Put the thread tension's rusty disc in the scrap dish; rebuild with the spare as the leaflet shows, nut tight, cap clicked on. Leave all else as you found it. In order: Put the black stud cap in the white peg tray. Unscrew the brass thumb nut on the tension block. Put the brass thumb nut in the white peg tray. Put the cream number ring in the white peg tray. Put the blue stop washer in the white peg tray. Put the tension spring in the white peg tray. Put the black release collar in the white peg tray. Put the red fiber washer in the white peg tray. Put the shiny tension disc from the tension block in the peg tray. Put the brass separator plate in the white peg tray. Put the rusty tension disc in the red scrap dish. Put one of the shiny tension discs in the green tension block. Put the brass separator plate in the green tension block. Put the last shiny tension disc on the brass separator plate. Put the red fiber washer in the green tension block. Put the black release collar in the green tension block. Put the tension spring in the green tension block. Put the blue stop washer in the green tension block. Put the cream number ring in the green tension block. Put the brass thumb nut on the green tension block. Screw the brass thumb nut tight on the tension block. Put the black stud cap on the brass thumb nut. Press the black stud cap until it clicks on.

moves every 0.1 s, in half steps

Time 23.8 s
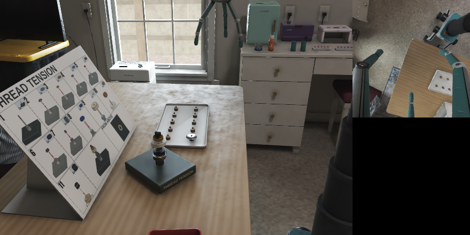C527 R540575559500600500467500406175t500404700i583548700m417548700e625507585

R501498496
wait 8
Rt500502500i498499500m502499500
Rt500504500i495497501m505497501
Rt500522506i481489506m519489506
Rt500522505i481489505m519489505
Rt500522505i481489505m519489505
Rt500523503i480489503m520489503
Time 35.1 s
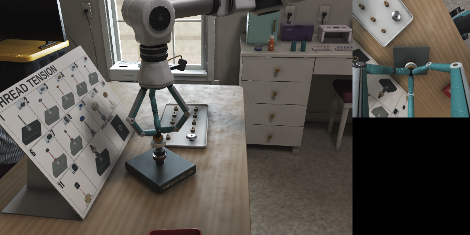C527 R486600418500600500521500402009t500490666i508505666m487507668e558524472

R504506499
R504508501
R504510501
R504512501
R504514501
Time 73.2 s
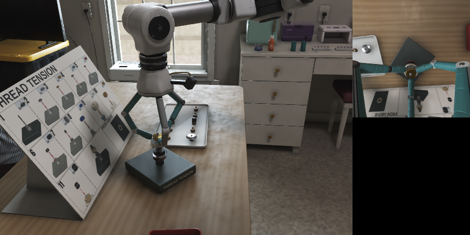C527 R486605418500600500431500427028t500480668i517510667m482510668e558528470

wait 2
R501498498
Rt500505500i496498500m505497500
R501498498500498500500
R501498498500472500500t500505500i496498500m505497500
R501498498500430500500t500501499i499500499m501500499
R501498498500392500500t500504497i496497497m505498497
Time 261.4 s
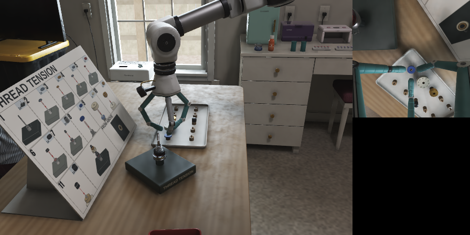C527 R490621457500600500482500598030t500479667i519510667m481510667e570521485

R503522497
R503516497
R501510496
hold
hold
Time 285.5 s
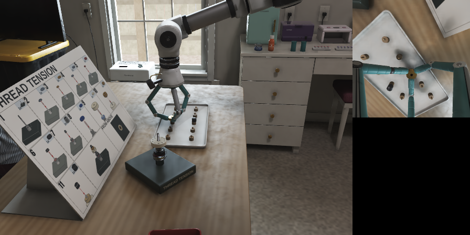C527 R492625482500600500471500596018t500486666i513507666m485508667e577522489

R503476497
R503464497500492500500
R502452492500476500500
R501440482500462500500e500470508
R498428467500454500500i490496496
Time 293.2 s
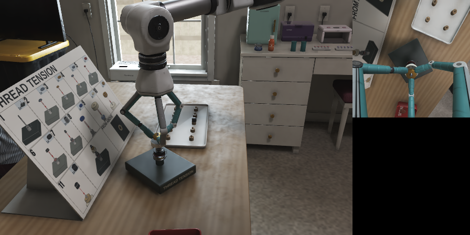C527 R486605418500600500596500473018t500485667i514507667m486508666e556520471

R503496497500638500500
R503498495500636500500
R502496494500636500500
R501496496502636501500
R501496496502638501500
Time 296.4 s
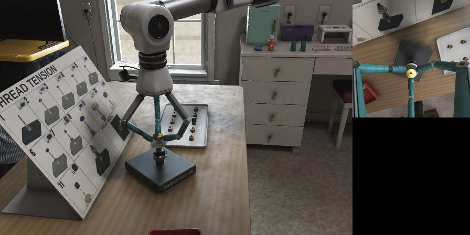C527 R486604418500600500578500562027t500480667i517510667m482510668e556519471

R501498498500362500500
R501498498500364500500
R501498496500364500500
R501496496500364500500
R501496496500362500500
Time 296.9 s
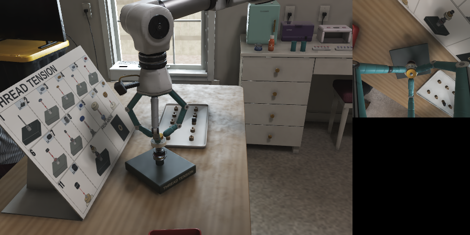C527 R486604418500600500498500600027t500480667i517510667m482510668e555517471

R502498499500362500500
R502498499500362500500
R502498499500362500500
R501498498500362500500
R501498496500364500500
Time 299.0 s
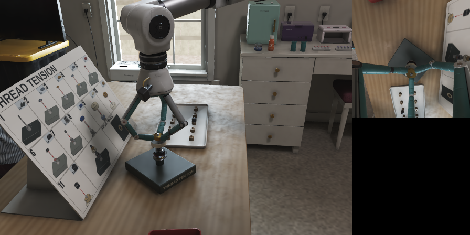C527 R486604418500600500426500567019t500484666i515508667m487508667e555515471

R501496498500638500500m508494495
R502496499500638500500
R502496499500638500500i491496495
R502496499500638500500
R503496497500636500500
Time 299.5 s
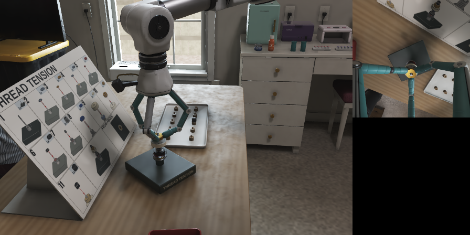C527 R486604418500600500530500595019t500484666i514508667m487508667e556517471

R503498497500636500500
R503496497500638500500
R503496497500638500500
R502496499502638501500
R501496496502636501500
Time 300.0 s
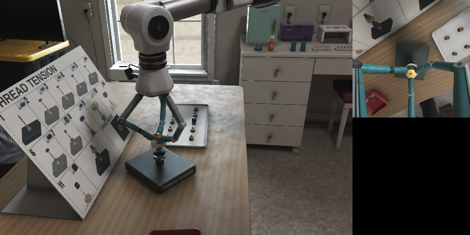C527 R486604418500600500597500524019t500484666i514508667m486508667e556519471

R501496496502636501500
R501498496499638502500
R501498498499638502500e504508501
R502496499500638500500
R501496496500638500500
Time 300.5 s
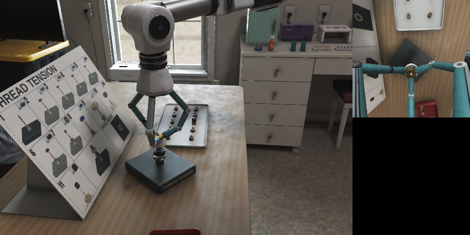C527 R486604418500600500571500429019t500484666i514508667m486508667e557521471

R501498496500638500500
R501498496500638500500
R501498498500636500500
R501498498500636500500
R501498498500638500500
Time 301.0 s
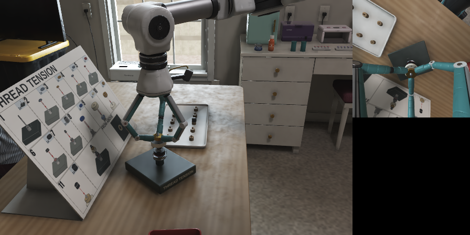C527 R486604418500600500486500401019t500484666i514508666m486508667e558524471

R501496498500630500500
R501496498500592500500
R501496498500548500500
hold
hold
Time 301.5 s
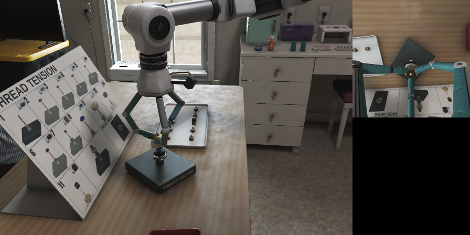C527 R486604418499600500431499427019t500484666i514508667m486508667e558527470

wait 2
Rt500503499i495498498m505497498
R501496498501490498500t500499500i499500500m501500500
R501498498501452498500i501500500m499500500
R501498498502410501500t500499500i501501500m498501500
R502498499500378500500t500498499i502501499
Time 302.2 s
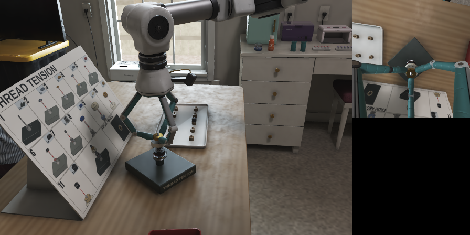C527 R485604418500600500451500413022t500482667i516509667m485508667e558526470

R503498497500366500500m498501500
R503498497500364500500
R501498496500364500500
R503498497502364501500t500500501i500500501m499501500
R503498497500362500500i501501501
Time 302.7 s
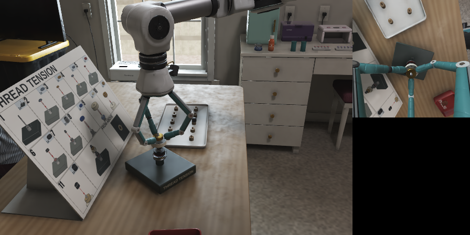C527 R486604418500600500556500417026t500481667i517510667m483510668e557523471

R501498496500362500500t500499501
R501498498500362500500
R501496498500362500500
R502498499500362500500
R501498498500364500500
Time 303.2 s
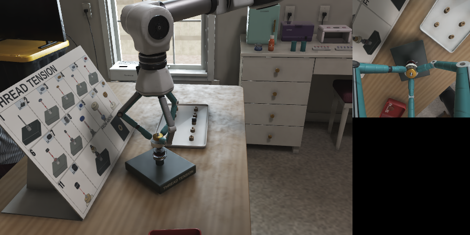C527 R486604418500600500600500506028t500480667i518510667m482510668e556520471

R501498498500364500500
R501498496500364500500
R501496496499362502500
R502498499499362502500
R502498499500362500500
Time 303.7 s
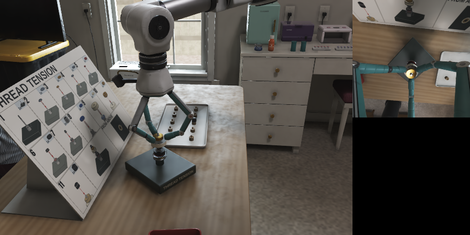C527 R486604418500600500556500583028t500480667i518510667m482510668e556518471

R502498499500364500500
R501496496500364500500
R501498496500362500500
R501498498500362500500
R501498498500362500500
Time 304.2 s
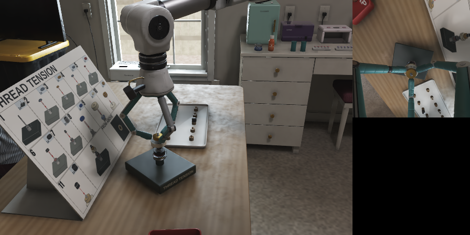C527 R486604418500600500458500591028t500480667i518510667m482510668e555516471

R502498499500364500500
R503498497500364500500
R503498497500362500500
R501496498500362500500
R501496498500370500500
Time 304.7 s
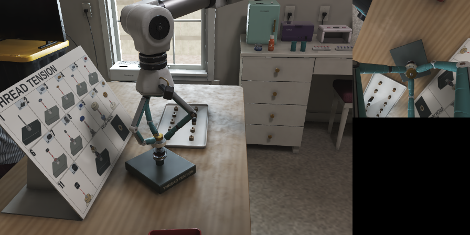C527 R486604418500600500401500511028t500480667i518510667m482510668e555514471

R501498498500408500500
hold
hold
hold
hold
Rt500502500i498499500m502499500
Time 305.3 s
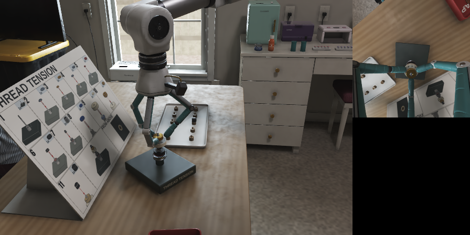C527 R486604418500600500404500471028t500480667i518510667m482510668e555514471

R503498497502510501500t500505500i496498500m504497500
R501498496502548501500m504497500
R501496498500590500500t500505500i496498500m504497500
R501498498500620500500t500501499i498499499m502499498
R501498498499632502500t500504497i495497497m506497496e501502502
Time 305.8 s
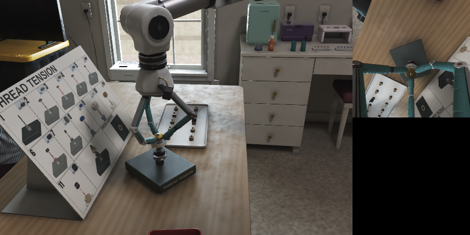C527 R486604418500600500403500523021t500484668i515508668m486509668e555514471

R501498498500636500500t500507495i491495494m509495494
R501496498500638500500m509494495
R502496499500638500500t500507496
R502496499500638500500
R502496499500638500500i491497496
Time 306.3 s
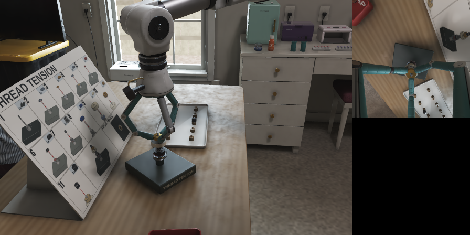C527 R486605418500600500469500595019t500484666i514507667m487508667e555515471

R502496499500638500500
R502496499502638501500
R502496499502638501500
R503496497502636501500
R503496497499636502500
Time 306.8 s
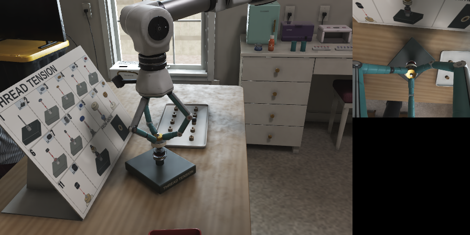C527 R486605418500600500565499576019t500484666i514507667m487508667e555517471

R503496497499638502500
R502496499499638502500
R503496497500638500500
R503496497500636500500
R501496496500638500500
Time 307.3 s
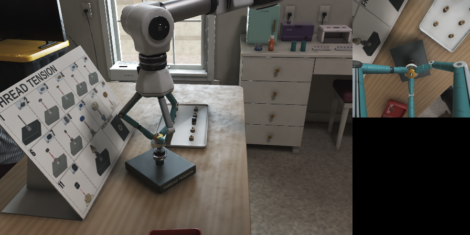C527 R486605418500600500599500483019t500484666i514507667m486508667e556520471

R501496496500638500500
R501496496500638500500
R503496497500636500500
R501496496500636500500
R501496496500638500500i491498495m508494495
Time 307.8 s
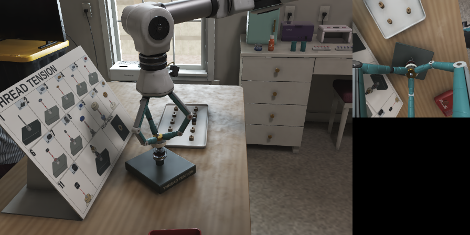C527 R486605418500600500546500411019t500484666i514507667m486508667e557523471

R501496496502638501500
R501496496502638501500e502508499
R501496496500636500500
R501496498500630500500
R501496498500592500500
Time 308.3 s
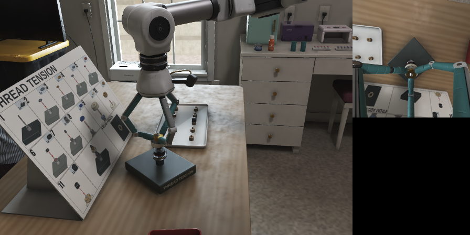C527 R486605418500600500441500419019t500484666i514508667m486507667e558526470

R501496498500548500500
hold
R501496498500504500500
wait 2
Rt500503499i495498498m505497498
R501496498500490500500t500501500i499500500m501500500
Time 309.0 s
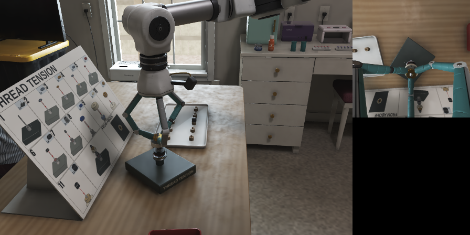C527 R486605418500600500431500427019t500484666i514508667m486507667e558526470

R501496498500452500500t500499500i501500500m499500500
R501498498500408500500t500499500i501501500m499501500
R501498498501378498500t500498499i502501499m498501499
R501498496502368499500t500498499
R501498496502364501500
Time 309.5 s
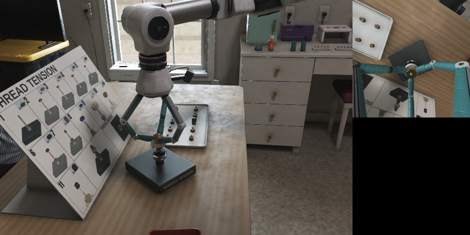C527 R485605418500600500487500401025t500481666i516509667m483509667e557524470

R503498497500362500500m499501500
R504498499500362500500
R502498499500362500500t500500501i501500501
R501498498500364500500
R501496496500364500500t500499501i501501501
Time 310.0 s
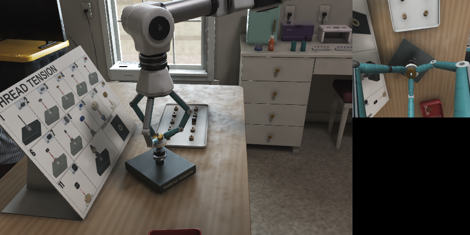C527 R486605418500600500579500438027t500480667i517510667m483510667e557521471

R503498497500362500500
R502498499500362500500
R501498498500362500500
R501498498500362500500
R501498496500362500500
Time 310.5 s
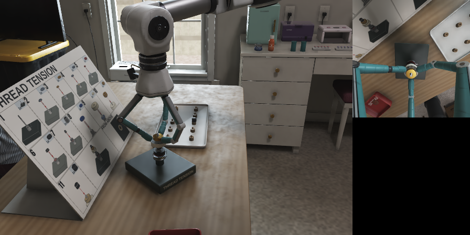C527 R486605418500600500597500526028t500480667i517510667m483510667e556519471

R502498499500364500500
R502498499500364500500
R501496498499364502500
R501496496499362502500
R501498496500362500500
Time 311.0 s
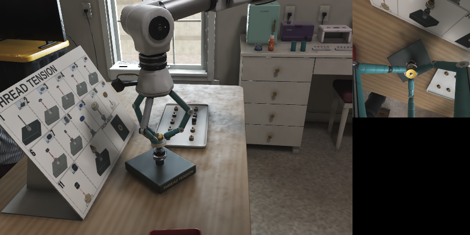C527 R486605418500600500518500598028t500480667i517510667m483510667e556517471

R503498497500362500500
R501498498500362500500
R501498498500362500500
R502498499500362500500
R501498496500364500500
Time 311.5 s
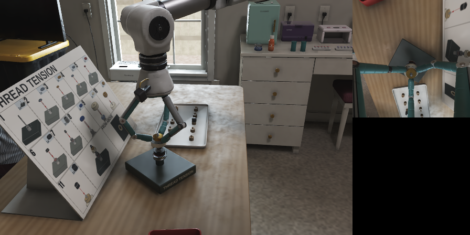C527 R486605418500600500432500573028t500480667i517510667m483510667e555515471

R501496496500364500500
R501496498502364501500
R501498498502370501500
R502498499500408500500
R503498497500452500500
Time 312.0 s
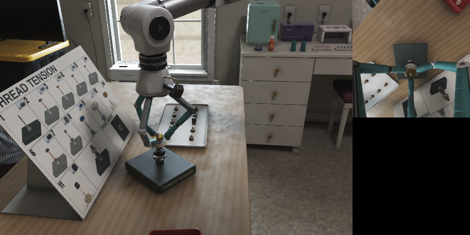C527 R486605418500600500403500477028t500480667i517510667m483510667e555514471

R502498499500484500500
hold
hold
hold
Rt500505500i496497500m504498500
R501498496500510500500
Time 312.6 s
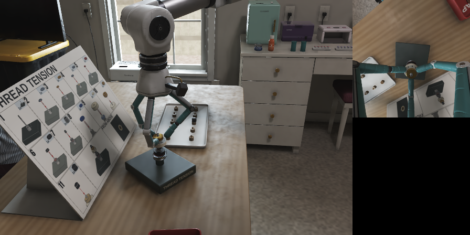C527 R486605418500600500405500470027t500480667i517510667m483510667e555514471

R501498496500548500500t500505500i496497500m504498501
R501498496500590500500t500501500i499500500m500500501
R501498498500622500500t500503498i496498498m504498498e500500500
R501498498500632500500t500506496i492497495m507495495
R501498498500636500500t500508495i490495494m510494494
